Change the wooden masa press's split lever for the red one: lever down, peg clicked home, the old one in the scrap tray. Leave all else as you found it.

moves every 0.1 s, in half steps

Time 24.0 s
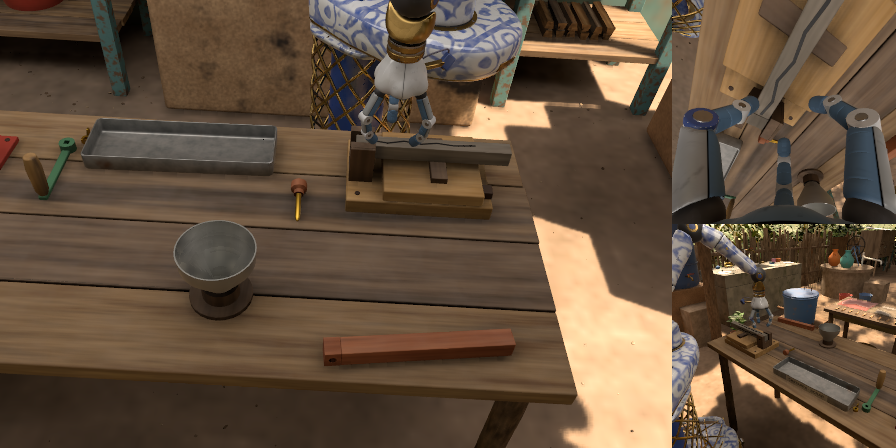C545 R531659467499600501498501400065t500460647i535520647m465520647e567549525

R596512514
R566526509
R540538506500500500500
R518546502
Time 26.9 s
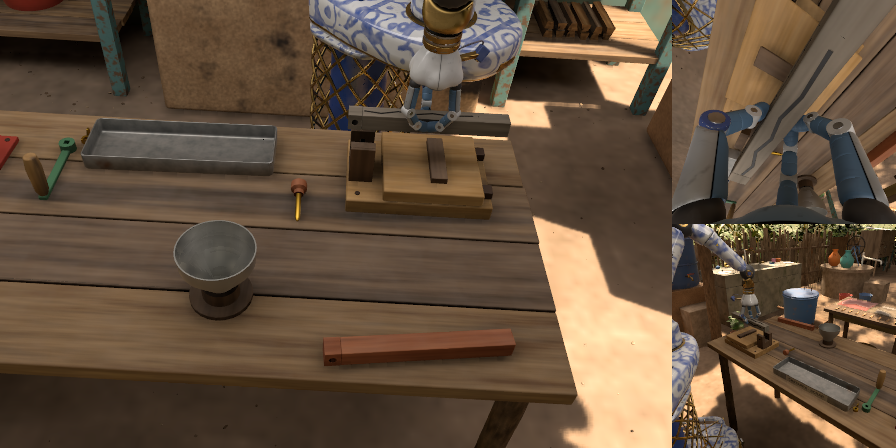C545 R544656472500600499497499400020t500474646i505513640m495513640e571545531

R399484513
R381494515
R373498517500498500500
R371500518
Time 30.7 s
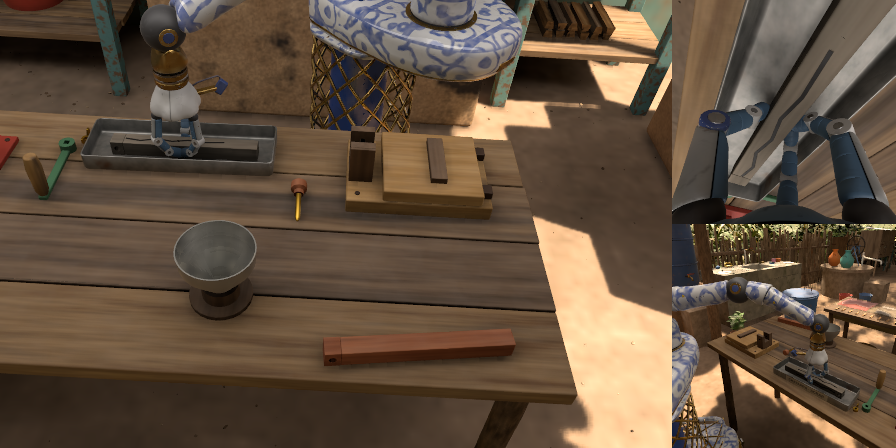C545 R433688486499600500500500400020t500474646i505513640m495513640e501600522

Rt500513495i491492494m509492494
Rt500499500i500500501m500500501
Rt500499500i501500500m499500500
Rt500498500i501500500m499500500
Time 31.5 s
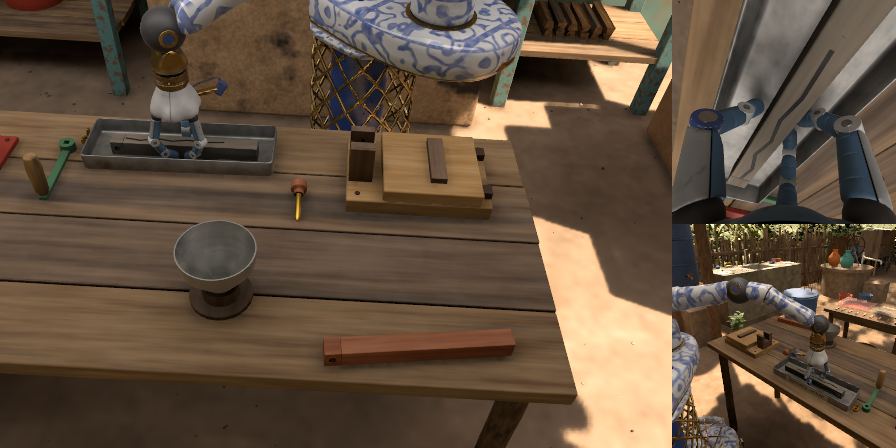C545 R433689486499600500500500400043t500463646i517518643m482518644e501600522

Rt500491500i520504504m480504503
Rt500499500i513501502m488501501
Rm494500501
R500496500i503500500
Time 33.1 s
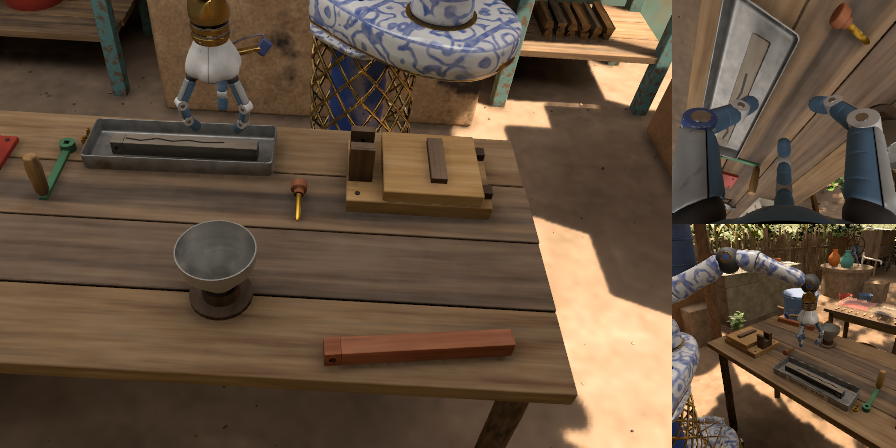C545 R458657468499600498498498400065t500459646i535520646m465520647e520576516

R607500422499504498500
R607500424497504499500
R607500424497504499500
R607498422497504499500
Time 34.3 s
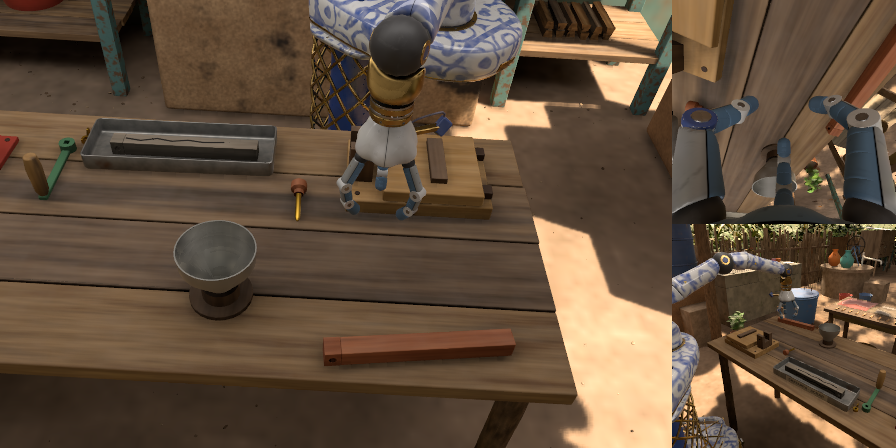C545 R525657420499600494488494401065t500459646i535520646m465520647e554583499

R562500454497502499500
R540502470
R518500485
hold
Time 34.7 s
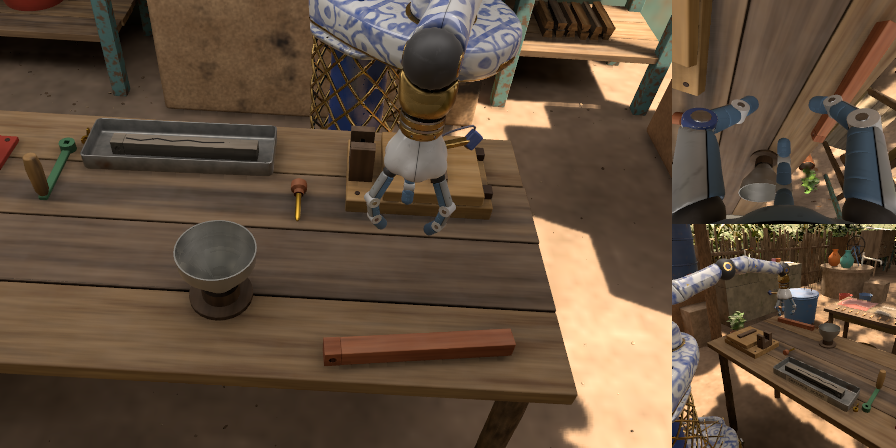C545 R533657414499600493487493401065t500459646i535520646m465520647e556590496

hold
hold
hold
hold
R500492500e504492499
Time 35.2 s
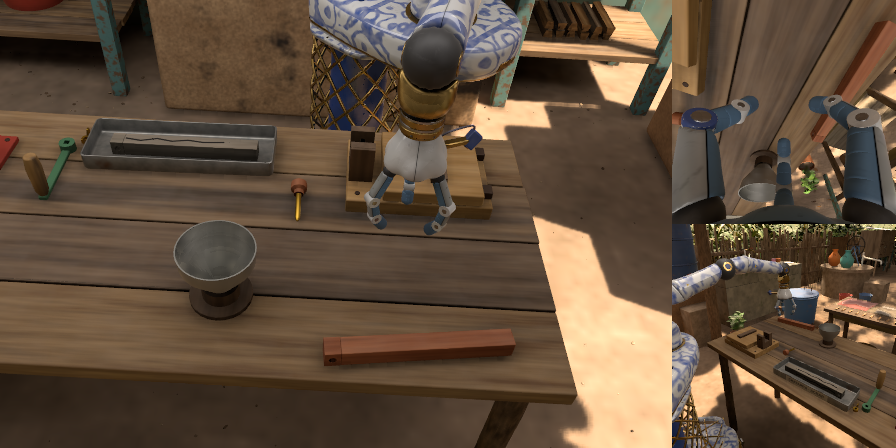C545 R533657414499600493488493401065t500459646i535520646m465520647e556590496

R500484500e504484499
R500482500e502484499
Re499490503
hold
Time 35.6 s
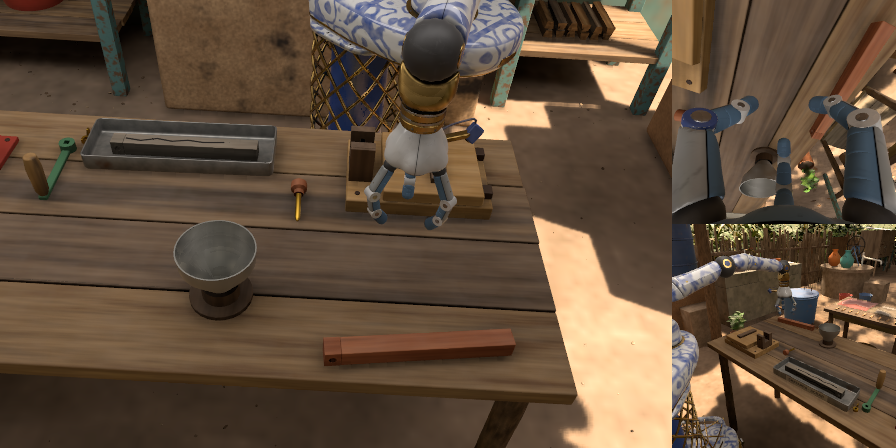C545 R533655414500600493488493401065t500459646i535520646m465520647e556587496

hold
hold
hold
B500495503
B499487508
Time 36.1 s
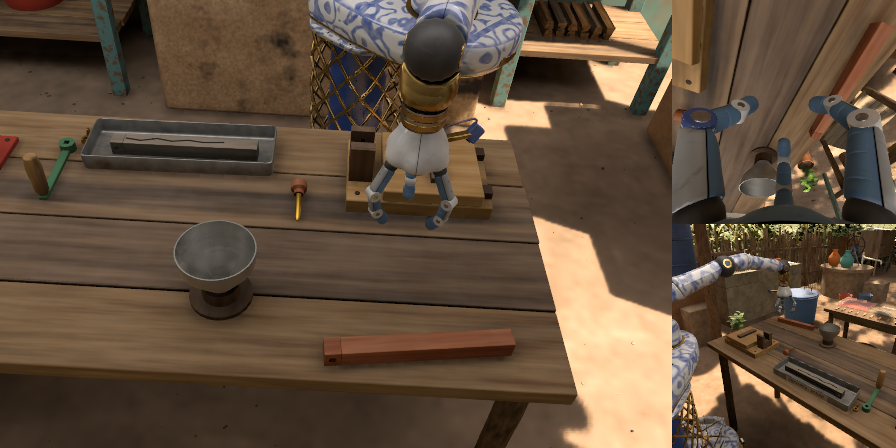C545 R533654413499600493488493401065t500459646i535520646m465520647e556587496

B499477514
B499469519
B499463523
B498458527
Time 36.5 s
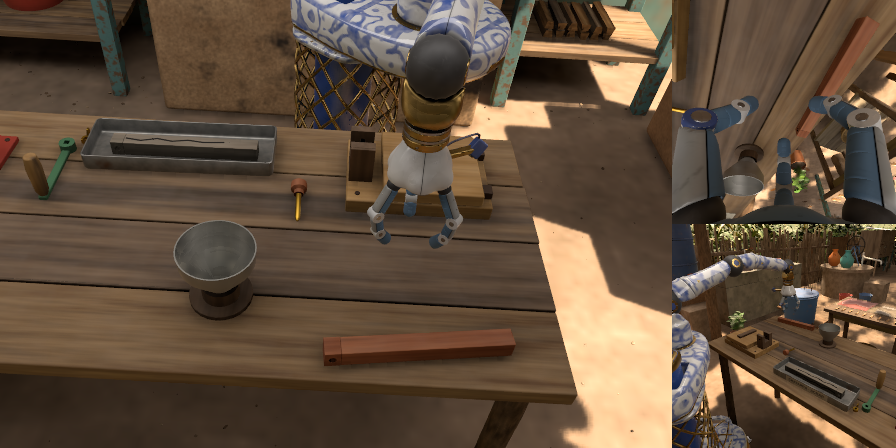C545 R533655403500600493494493400065t500459646i535520646m465520647e552587488

B498454529
B499452530
B499452530
B499454529
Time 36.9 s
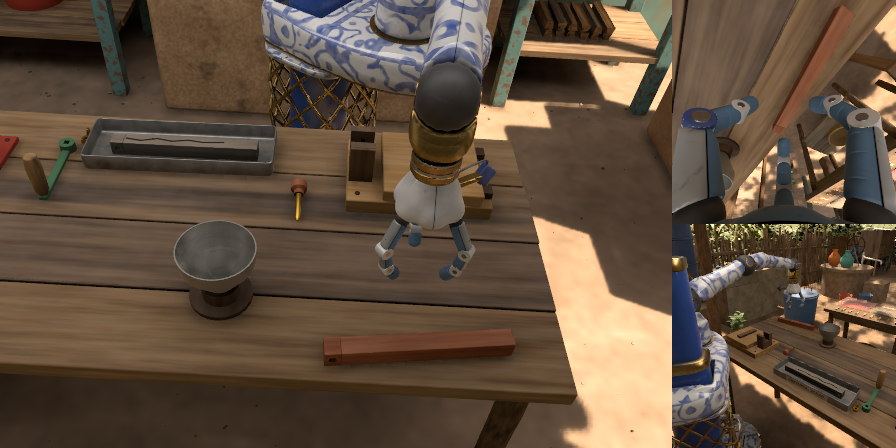C545 R535655388500600493503493400065t500459646i535520646m465520647e546587474

B498457527
B498462524
B499468520
B499476515
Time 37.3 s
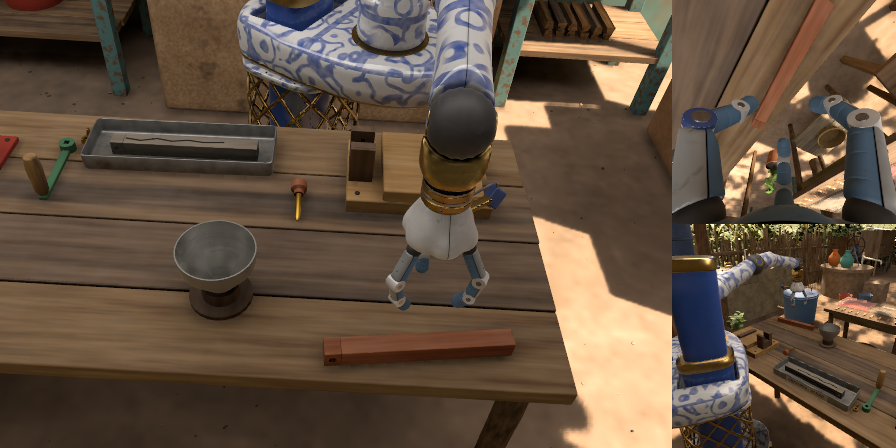C545 R537655376501600493509493401065t500459646i535520646m465520647e543587463

B499485509
B500494504
hold
hold
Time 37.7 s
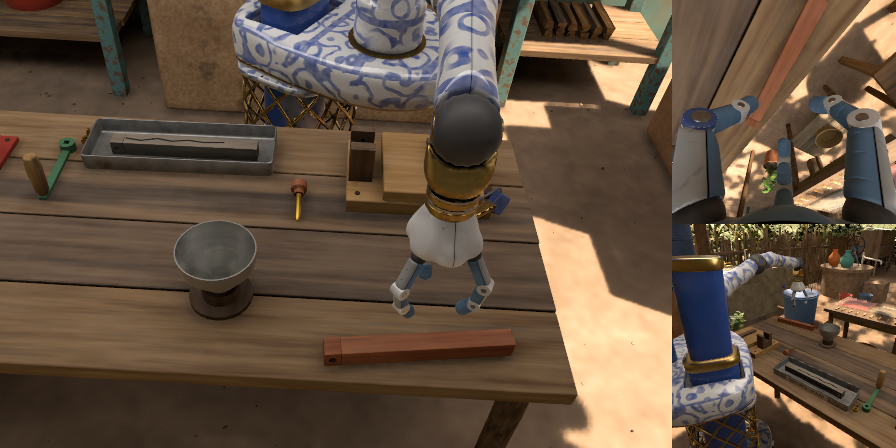C545 R538655375501600493511493401065t500459646i535520646m465520647e542587460

hold
hold
hold
R500508500
R498520501
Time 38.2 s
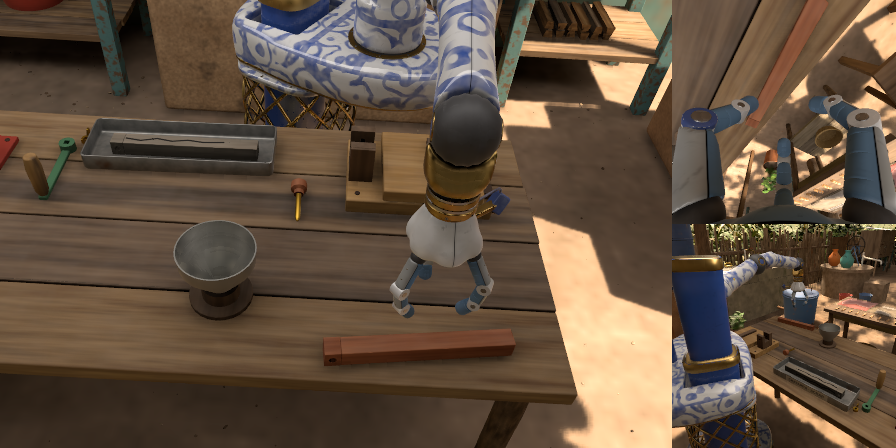C545 R538655375501600493511493401065t500459646i535520646m465520647e542587460

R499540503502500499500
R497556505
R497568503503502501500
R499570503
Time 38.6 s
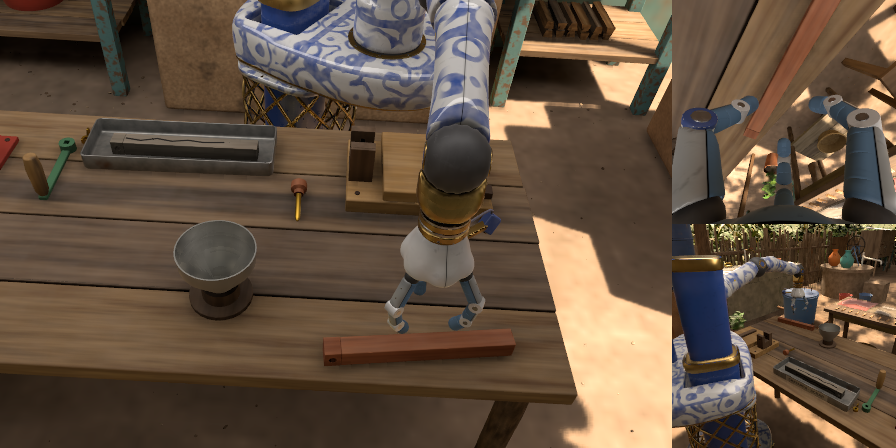C545 R538666375501600495510495401065t500459646i535520646m465520647e542591459

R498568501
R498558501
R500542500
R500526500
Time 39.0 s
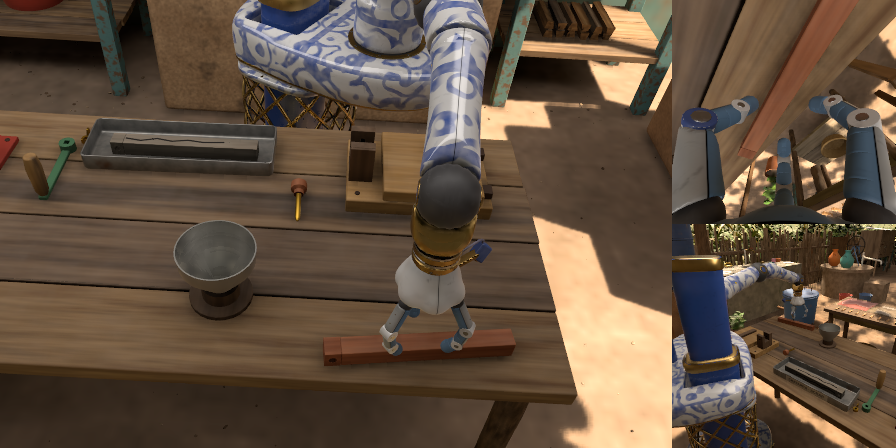C545 R537678375501600495510495401065t500459646i535520646m465520647e542597457

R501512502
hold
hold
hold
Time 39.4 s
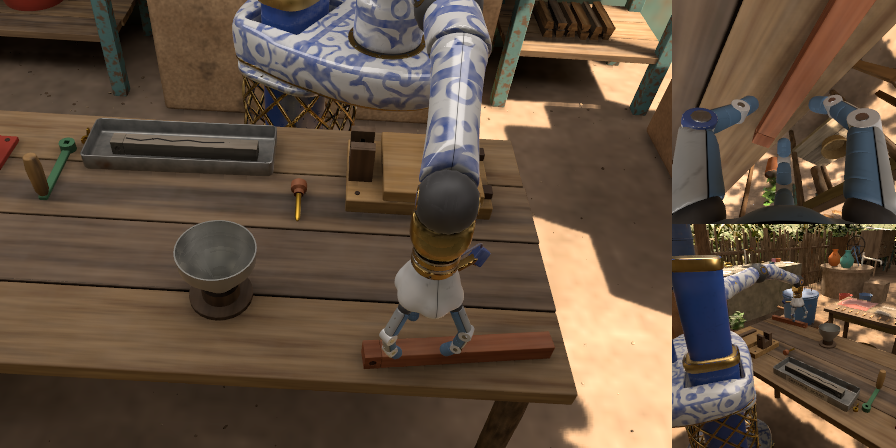C545 R537680375501600495510495401065t500459646i535520646m465520647e543597457

hold
hold
R508500499
R518498498
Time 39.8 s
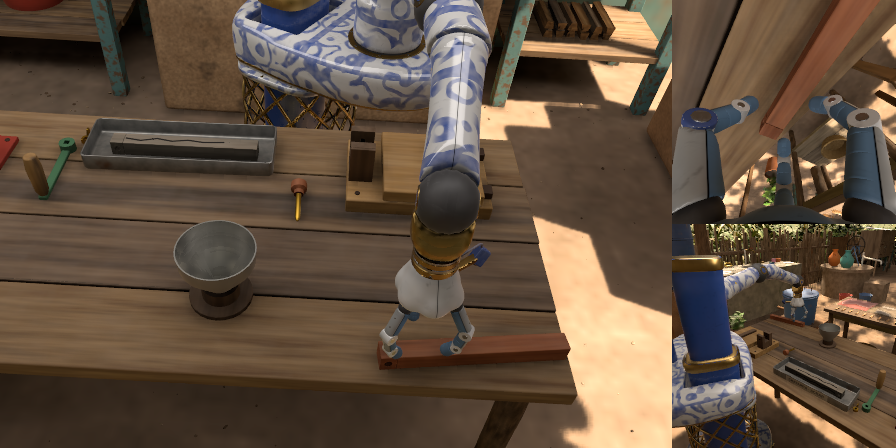C545 R538680375501600495510495401065t500459646i535520646m465520647e543597457

R533498497497500499500
R546496497496500499500
R552496497
R549496496498500501500
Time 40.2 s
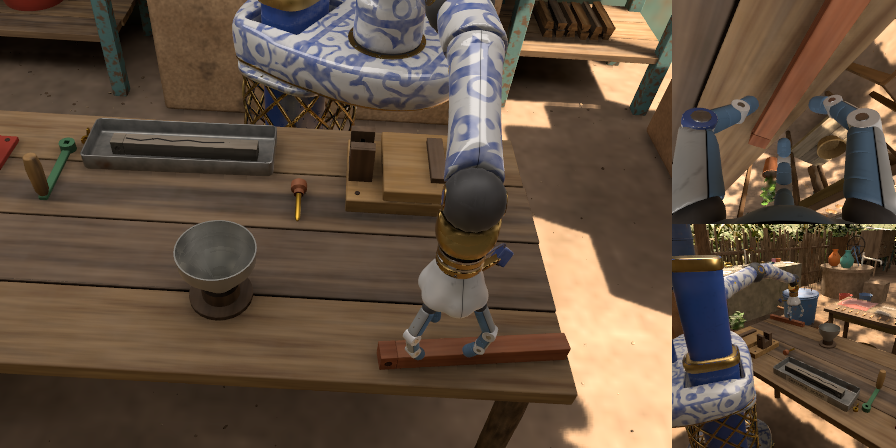C545 R547679375501600493510493401065t500459646i535520646m465520647e547597458

R539498497497498499500
R525498498
hold
R504500499
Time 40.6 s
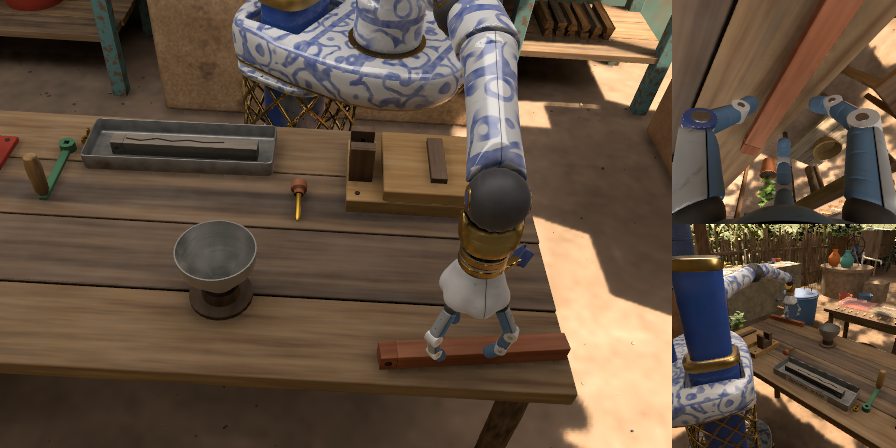C545 R552679374501600492510492401065t500459646i535520646m465520647e550597459

hold
hold
hold
R504500501498502501500
R511500501
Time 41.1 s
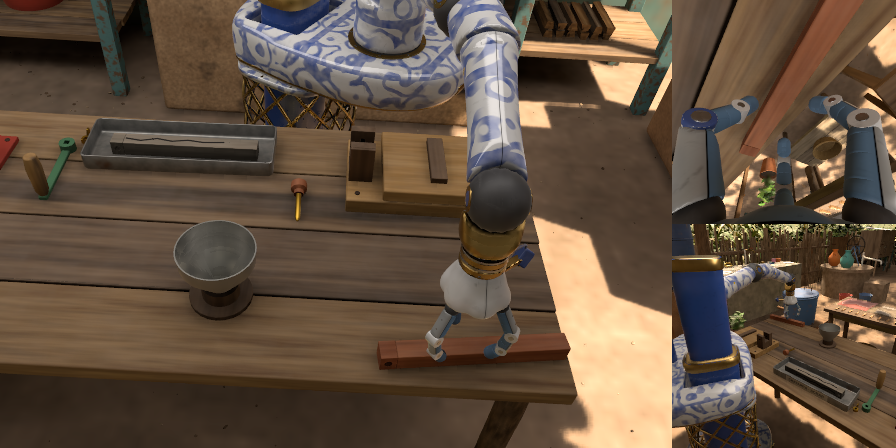C545 R553679374501600491510491401065t500459646i535520646m465520647e550597459

R517500501
R521500499498500501500
R521500499
R515500499
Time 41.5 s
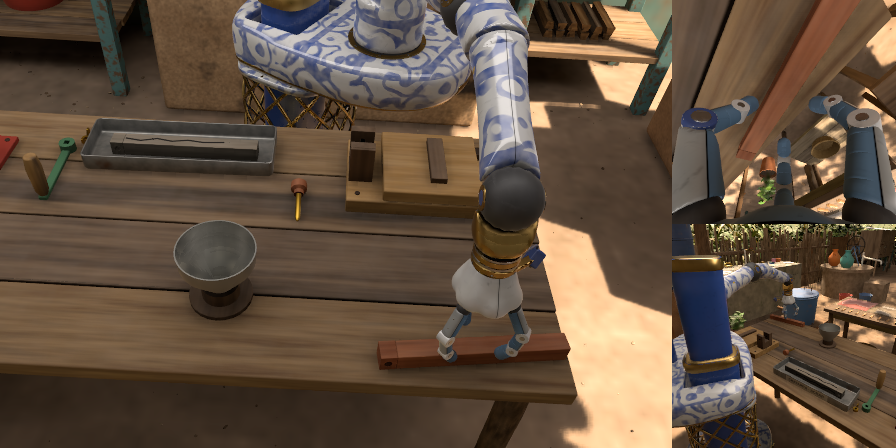C545 R557679374501599490510490401065t500459646i535520646m465520647e552597459

R506500500
hold
hold
hold
hold
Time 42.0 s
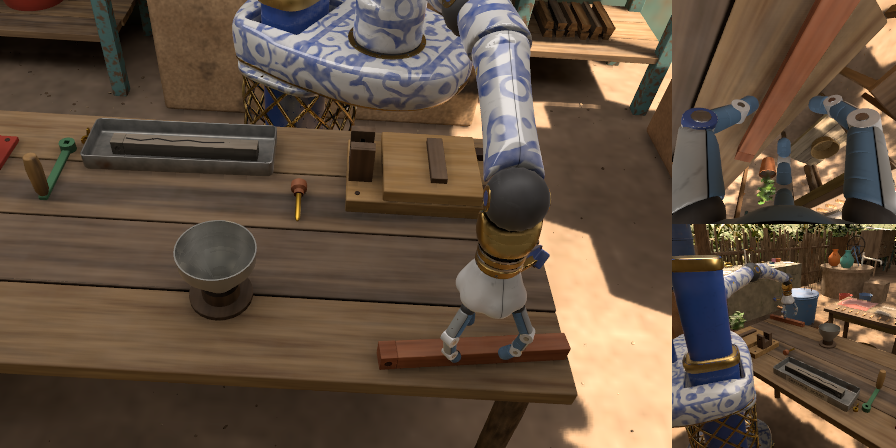C545 R558679374501599490510490401065t500459646i535520646m465520647e553597459

R500504500
R502510499
R502522499
R502528499
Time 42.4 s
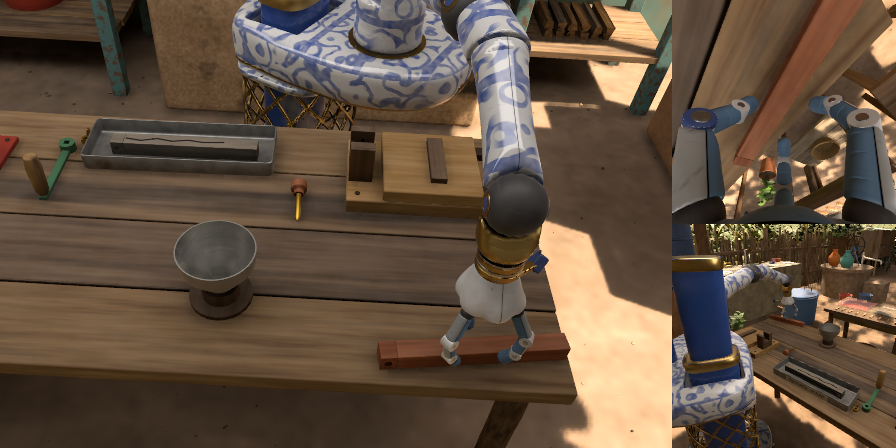C545 R558682374501599490510490401065t500459646i535520646m465520647e553599459

R500532500
R500530500
R501524502
R500514500
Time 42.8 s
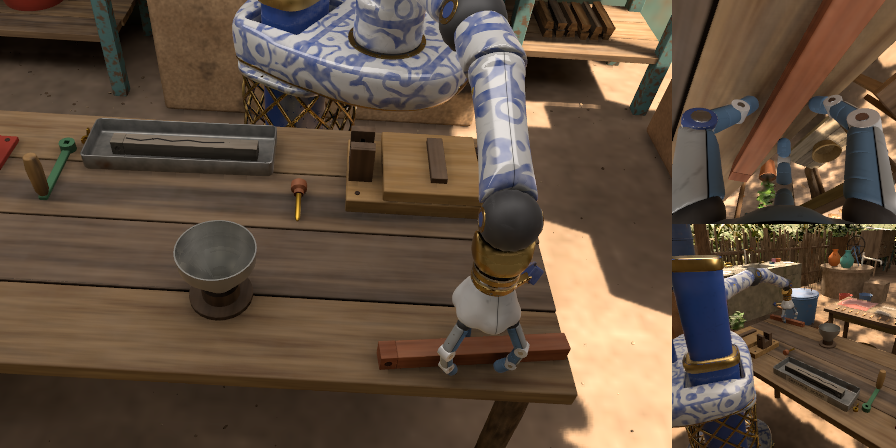C545 R558688374501600490510490401065t500459646i535520646m465520647e552603458

R500506500
hold
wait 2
Rt500505500i496497500m505497500
Rt500511500i491494500m510494500
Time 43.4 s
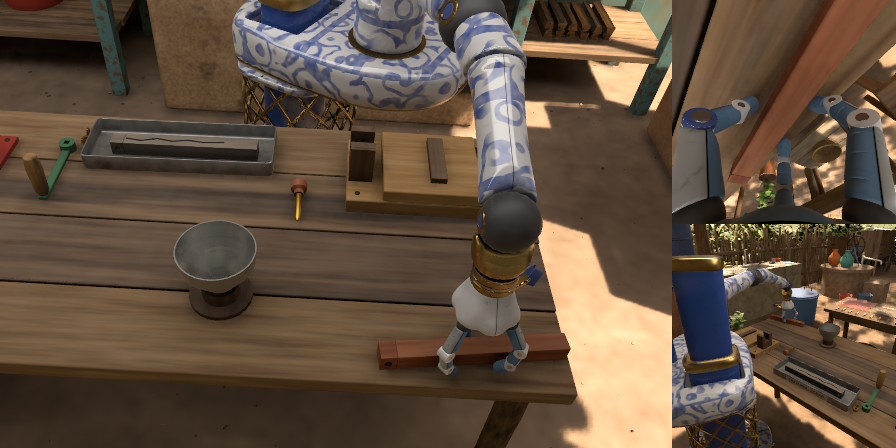C545 R558689374501599490510490401064t500460646i534520646m466520647e552603458

Rt500511500i490494500m510494500
R500498500500502500500t500511500i490494500m511494500
Rt500503500i490495500m511494500
Rt500507498i492496497m509495497
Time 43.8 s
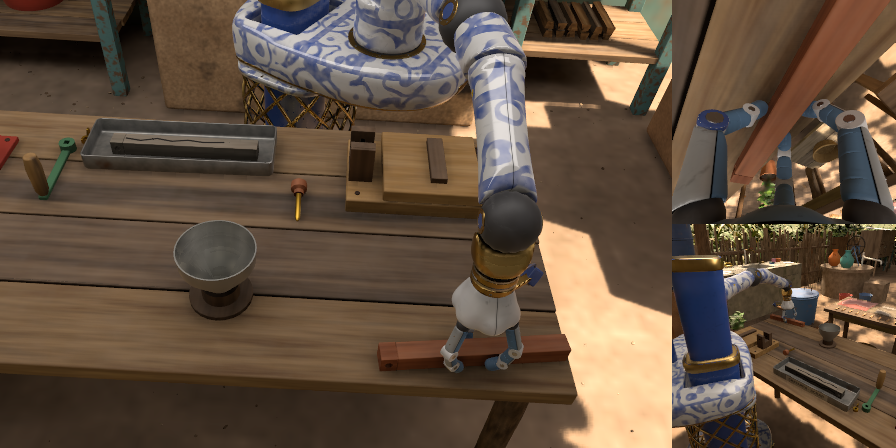C545 R558688374501599490509490401040t500470647i523514647m477514647e552603458

R500500500t500524489i474484484m526483483
Rt500539476i462476466m537476465
R500492500t500542471i464475464m536474463
R500480500t500545469i476474475m524474474
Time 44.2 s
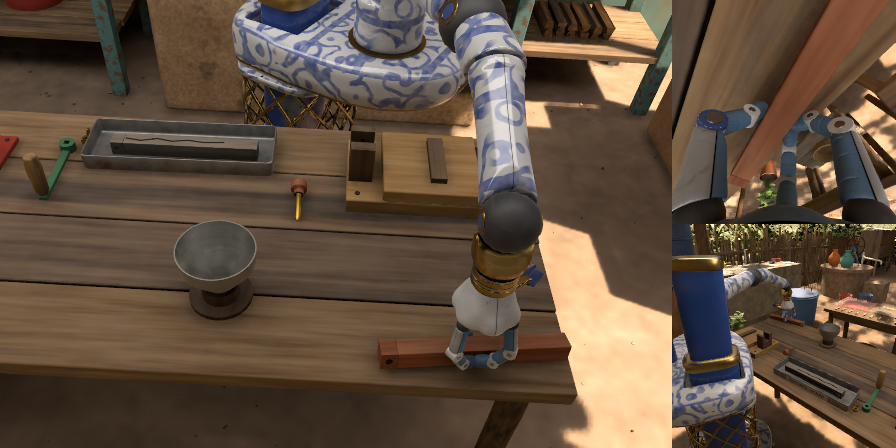C545 R558688374501599490509490401020t500472646i506512639m494512639e552603458

R500460500t500545468i477473475m523473474
R500436500t500543472i479472476m522472475
R500416500i473475469m528475468
R500402500
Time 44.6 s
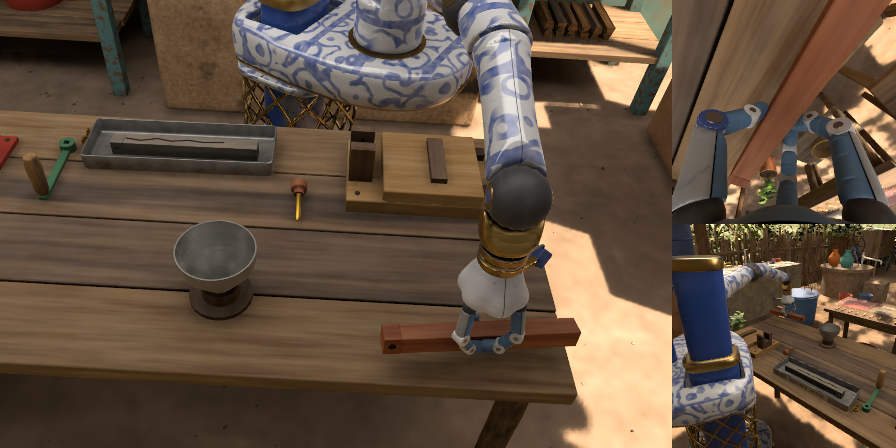C545 R558676374501599490509490401020t500473646i505512640m495512640e553596460

R499402509t500542472
R499414523
R501436548502502499500e525416538
R505460577504506501500
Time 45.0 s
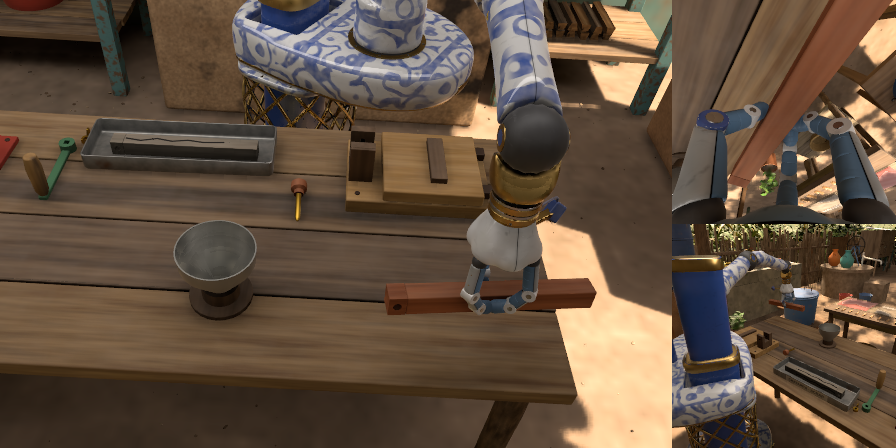C545 R558660377501599489509489401020t500473645i505512640m495512640e555581465

R502478601506508500500
R503490615508508499500
R501496622509508501500
R503500623509508501500
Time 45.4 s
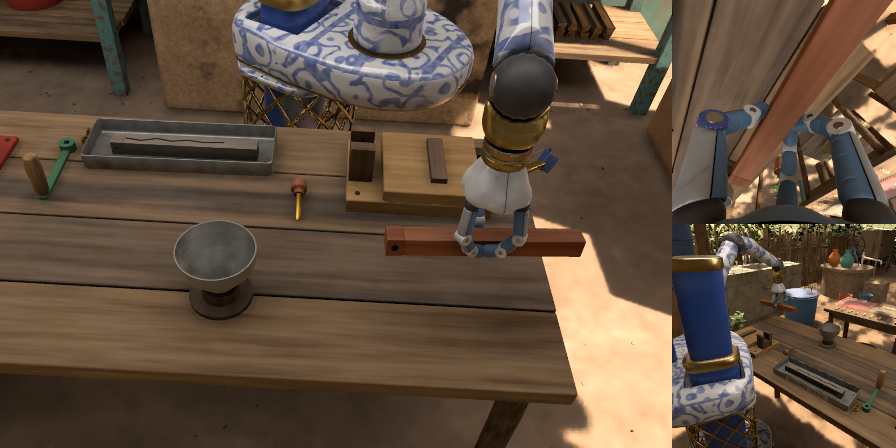C545 R558656402501600494503493400020t500473645i505512640m495512640e560561480

R503500617509508501500
R502498607509506501500
R502498588507506502500
R501500561504504501500
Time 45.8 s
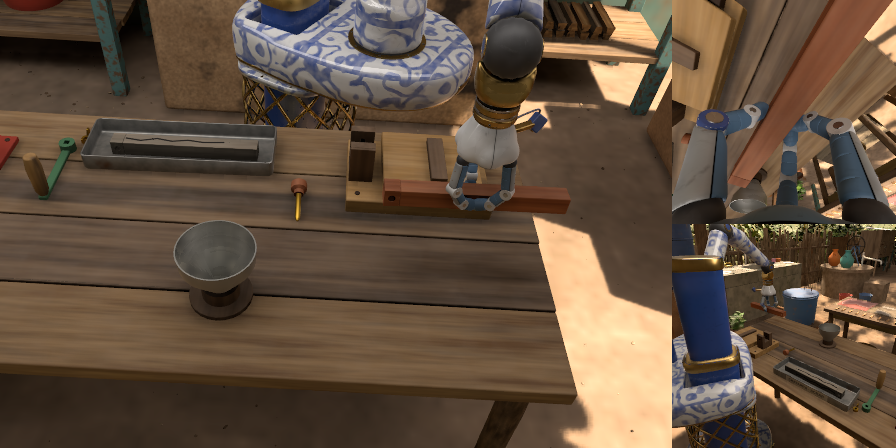C545 R559656422501600497498497400020t500473645i505512640m495512640e561549493

R501500534504502501500
hold
hold
hold
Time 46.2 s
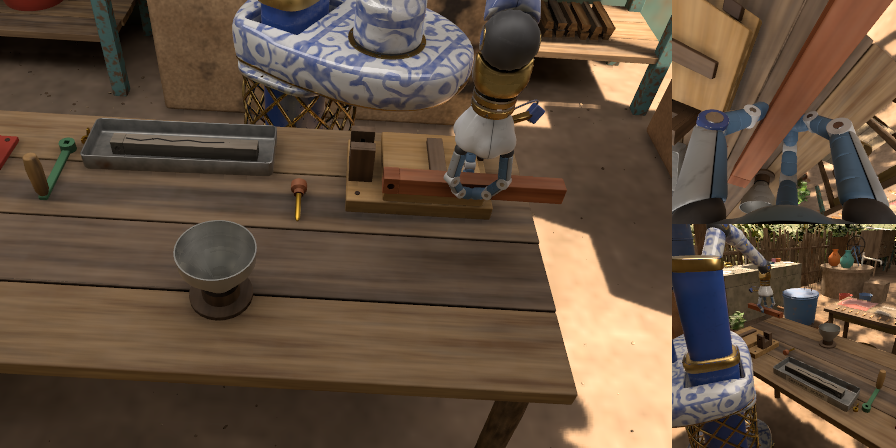C545 R559656428500600499497499400020t500473645i505512640m495512640e561547495

B499502500
B494507500
B487514500
B480521500
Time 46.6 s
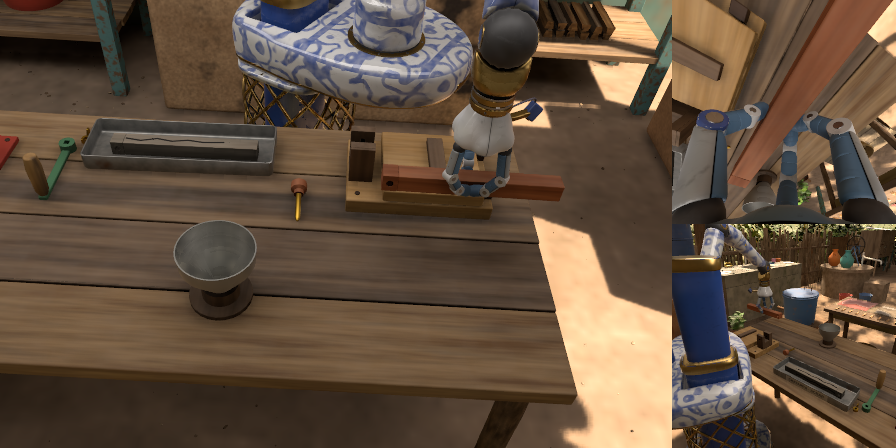C545 R558656432500600500497500400020t500473645i505512640m495512640e560547499

R499498503 B475527500
B472531500
B470533500
B469534500
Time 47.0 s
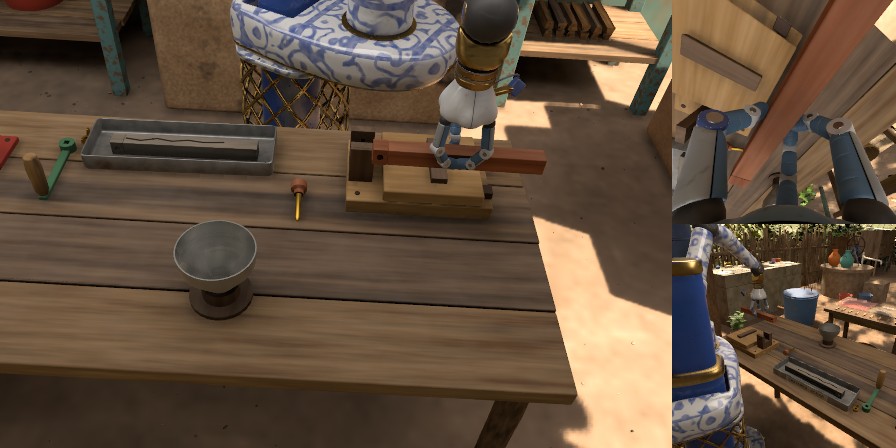C545 R555656448500600500497500400020t500473645i505512640m495512640e557547515

B469534500
B472531500
B476526500
B482520500
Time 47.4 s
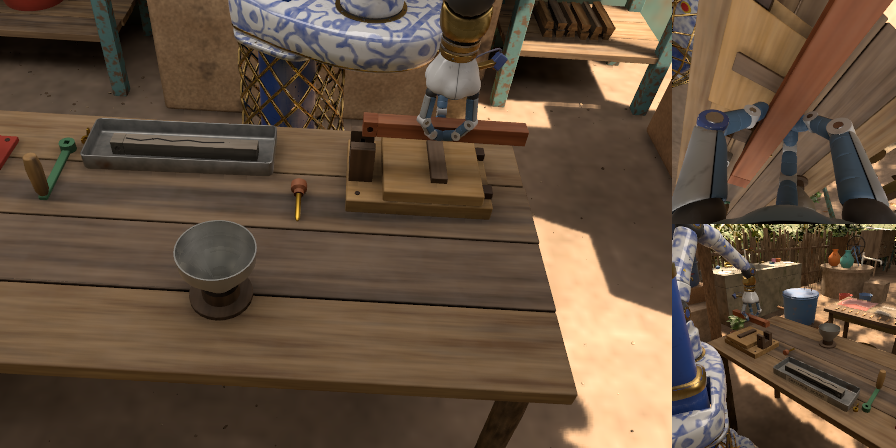C545 R552656466500600499497499400020t500473645i505512640m495512640e554547533

B488513500
B495506500
hold
hold
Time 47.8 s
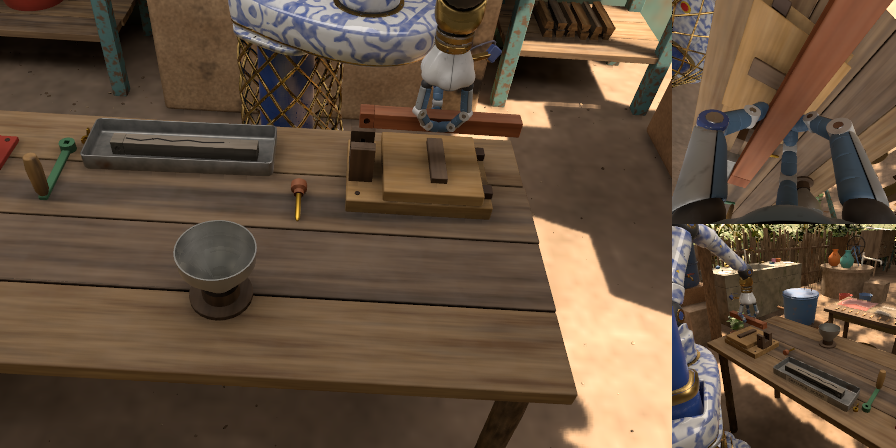C545 R551656470500600499497499400020t500473645i505512640m495512640e553547537

hold
hold
R500504500
R498512501
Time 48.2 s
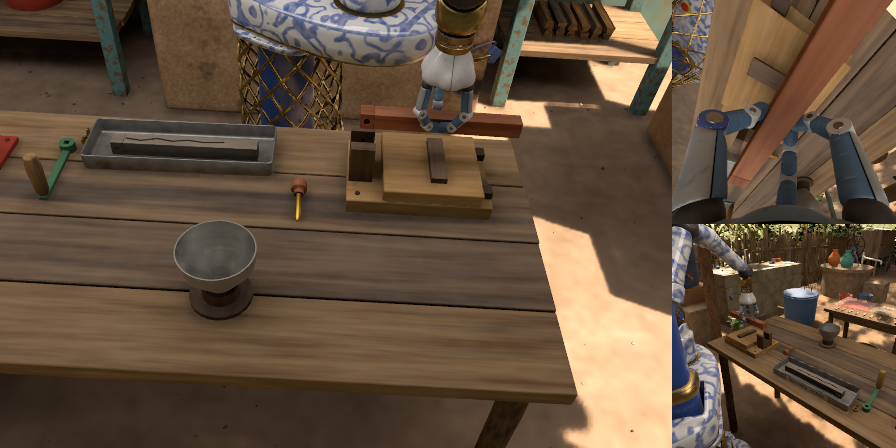C545 R551657470500600500497500400020t500473645i505512640m495512640e553548537

R497520499
R497524499
R496524499
R496522501
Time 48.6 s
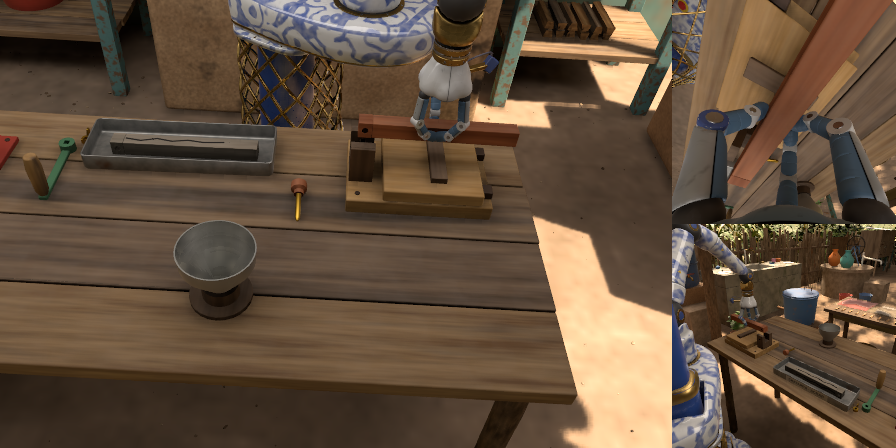C545 R550662470500600500497500400020t500473645i505512640m495512640e554550535

R499518503
R501516502
R501518502502500499500
R501522502506500498500
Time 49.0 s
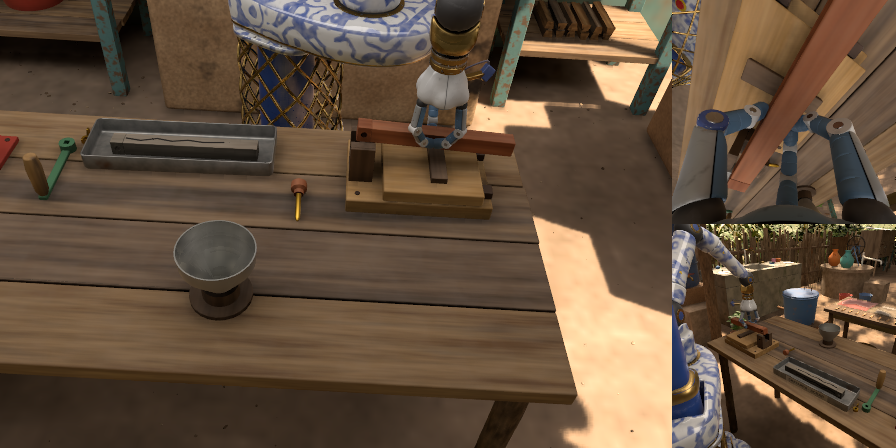C545 R550666470500600500497500400020t500473645i505512640m495512640e554551533

R500528500508500497500
R499532498506500498500
R499528498m528474467
R500520500
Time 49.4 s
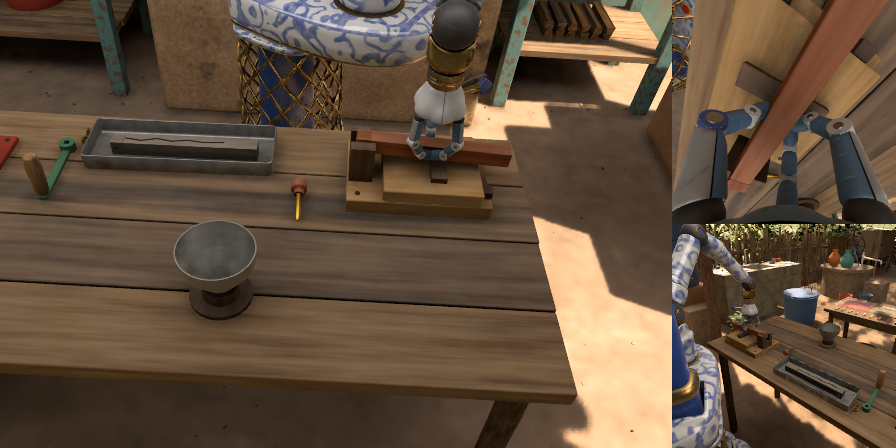C545 R550672470501600504497504400020t500473645i505512639m495512640e554555528

R498510501500500500500
hold
R500502500
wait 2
Rt500524489i484486487m517486486
Rt500501500i499500500m501500500
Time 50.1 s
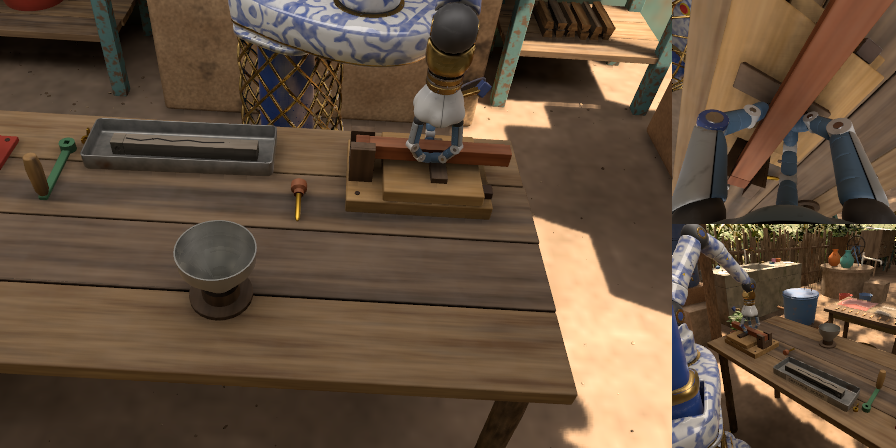C545 R550673470501600504497504400020t500473645i505512639m495512640e554556528

Rt500499500i501500500m499500500
Rt500498500i501501500m499501500
Rt500499500i501500500m499500500
Rt500498500i501501500m499500500
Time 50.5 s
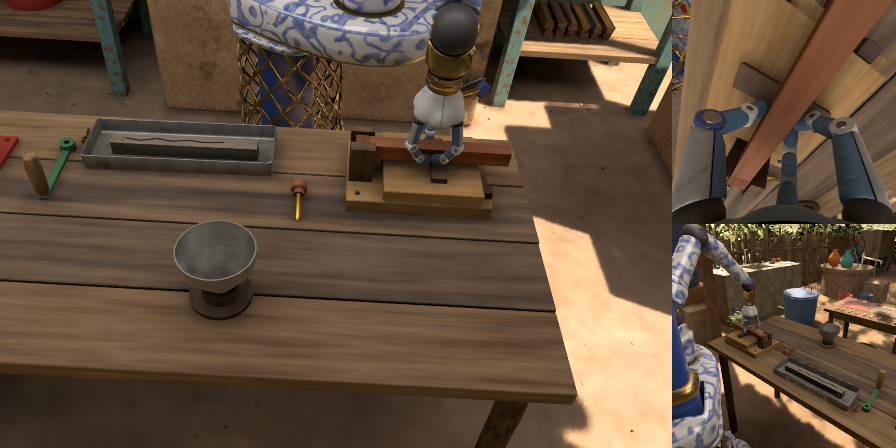C545 R550673470501600504497504400026t500470646i507514640m493514641e554556527

Rt500491500i514505503m485505503
Rt500485500i521506505m480508504
Rt500490500i521505505m479505504
Rt500497500i515503503m485502503
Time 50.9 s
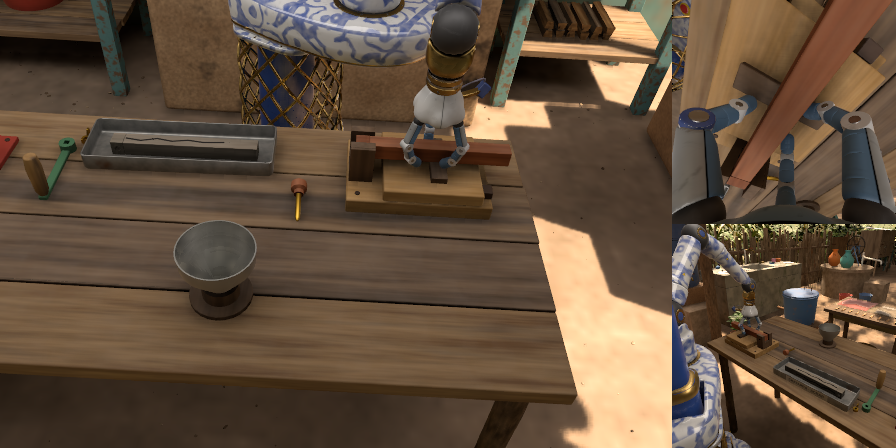C545 R550673470501600504497504400057t500457646i527519645m473520645e555556527

Rt500503501i509501502
Ri505500501m495500501
R500494500i504500501
R500486500t500501500i504500501
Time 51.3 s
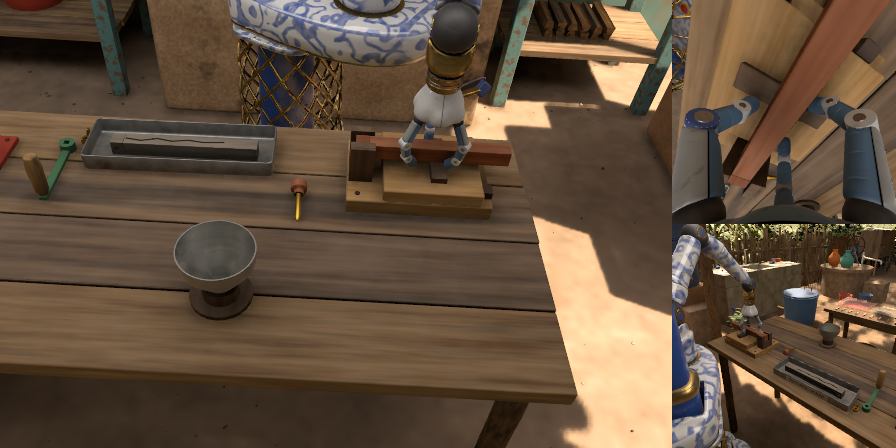C545 R550673470501600504497504400062t500460647i533519647m467519646e554556528

R498468501i502500500
R496448499
R480442498i499500500
R458448493503498501500
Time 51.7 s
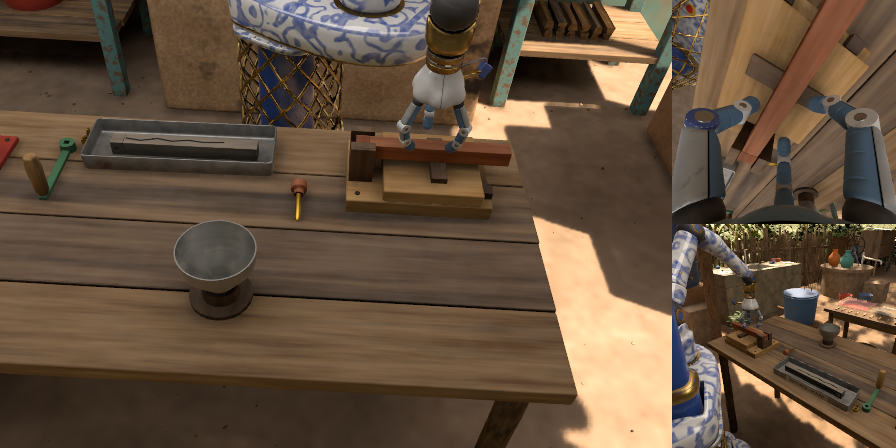C545 R547662470501600504497504400062t500461647i534519647m467519646e552551532

R429464490504498501500
R401482487504498501500
R383494484504498501500
R379500484504498501500
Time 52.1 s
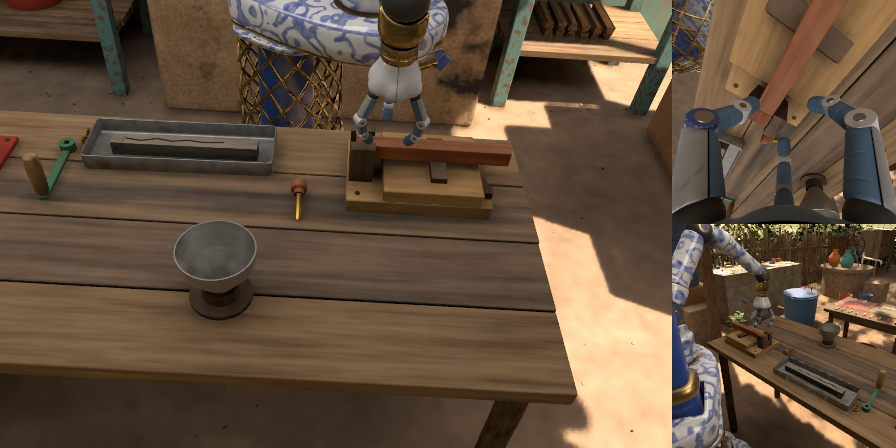C545 R526659467501600507499507400062t500461647i534519647m467519646e544550529

R377500485504498501500
R376500483504498501500
R383506484504498501500
R396514486504498501500
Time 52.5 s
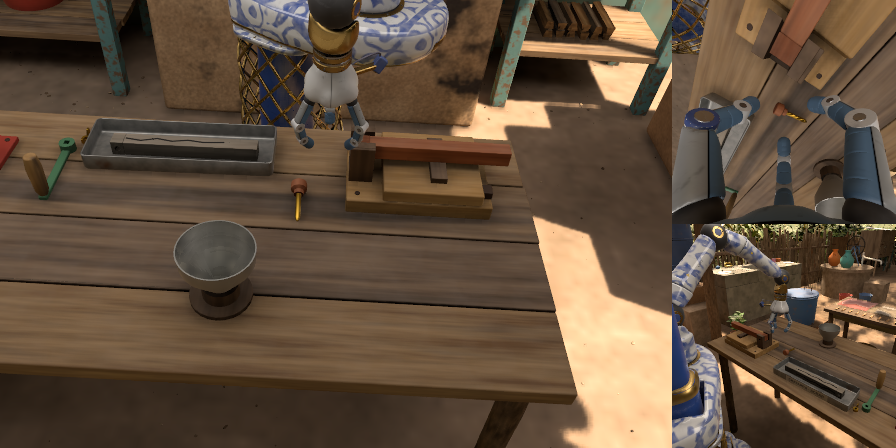C545 R501660464501599511500511401062t500461647i534519647m467519646e532555521

R418530489503498501500
R447552494
R474568498
R492572501e499538471
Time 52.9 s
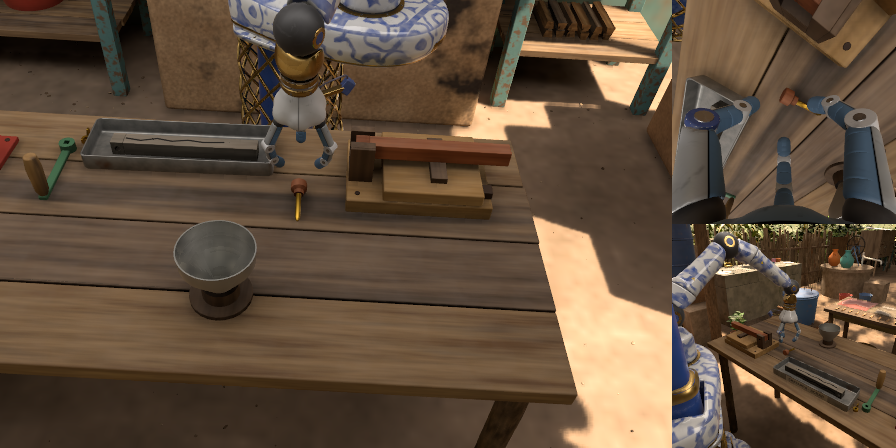C545 R491671462500599512501512401062t500461647i534519647m467519646e525563514

R500560500
R502542499
R500524500
hold
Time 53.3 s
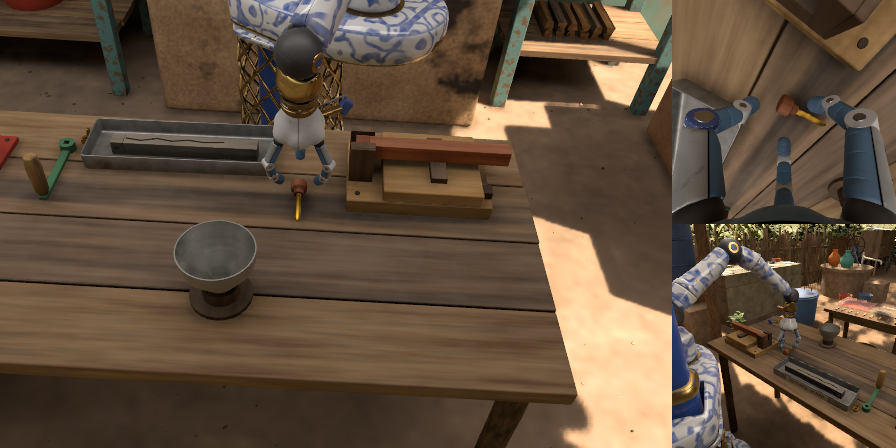C545 R491679462500599512501512401062t500461647i534519647m467519646e525568510

R500502500
hold
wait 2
R500504500t500502500i499500500m501500500
R500512500t500512497i485491495m514492496
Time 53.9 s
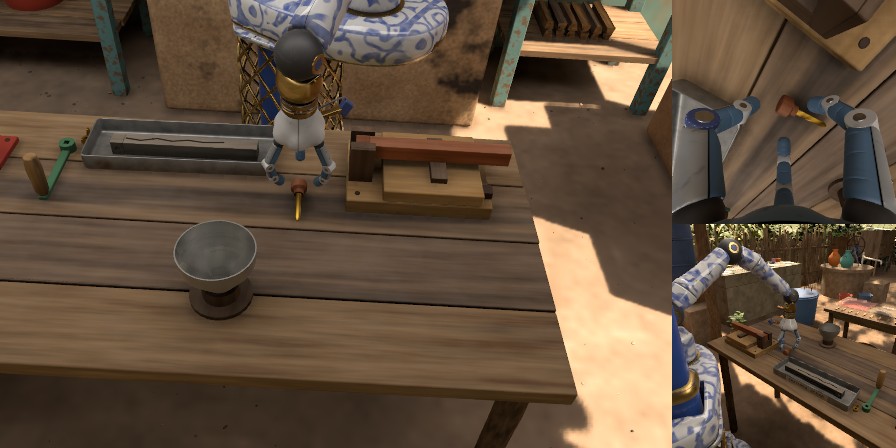C545 R491680462500599511501511401061t500462647i533519647m467519646e525568510

R500522500t500502500i498499500m502499500
R500530500t500508498i490494497m510494497
R500532500t500498501i504503502m496502502
R500530500i503502501
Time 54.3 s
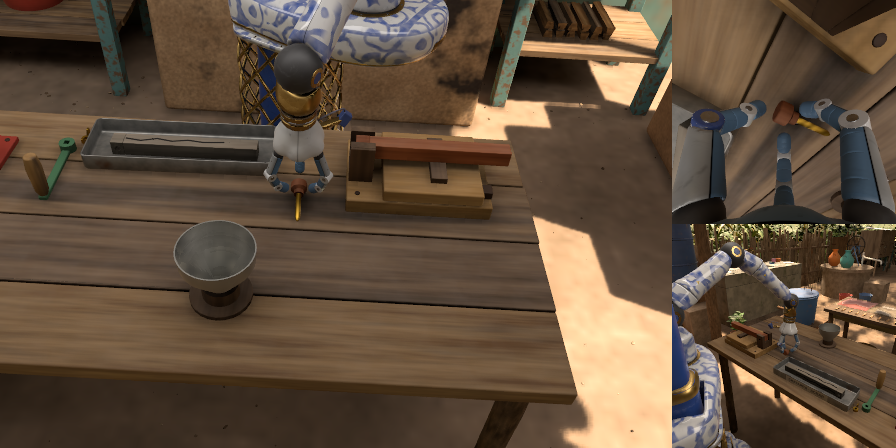C545 R491686462500599512501512401046t500468646i526515646m474515645e524572508

R500522500
R500514500
hold
hold
